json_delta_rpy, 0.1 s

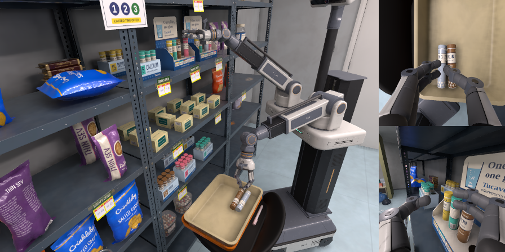R 762 -97 1579, 96 27 7, 26 -96 11, 38, tips 0 -28 130, 12 27 130, -12 27 130. L 570 319 879, 19 32 -93, 67 -73 -11, 4, tips 0 11 146, 12 -9 147, -12 -10 147. Camera 971 1102 1657, -16 -88 -45, -98 20 -4

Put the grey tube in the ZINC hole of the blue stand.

{"right": {"position": {"x": -8.8, "y": 5.2, "z": -3.9}, "rotation": {"roll": 0.0, "pitch": 0.5, "yaw": 0.0}, "grip": 0.34, "thumb": {"thumb_x": 0.0, "thumb_y": -3.5, "thumb_z": 0.0}, "index": {"index_x": 0.0, "index_y": 4.4, "index_z": -0.1}, "middle": {"middle_x": 0.0, "middle_y": 4.1, "middle_z": -0.3}}, "left": {"position": {"x": -1.2, "y": 1.0, "z": -3.8}, "rotation": {"roll": 0.6, "pitch": 0.9, "yaw": 0.7}}}
